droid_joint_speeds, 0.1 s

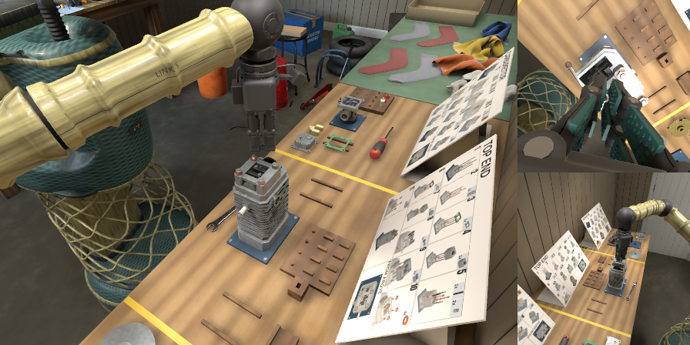R joints 122 44 81 102 -66 -98 -141, 692 -178 267, 1 0 -100, 33 -94 0, 6. Torso joints 465. Base. Camera 877 -678 655, -27 70 -66, 94 33 -4

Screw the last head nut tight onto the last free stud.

[-0.06, 0.08, 0.09, 0.16, 0.05, 0.00, -0.81, 0.96, -0.009, 0.000, 0.000, 0.00]
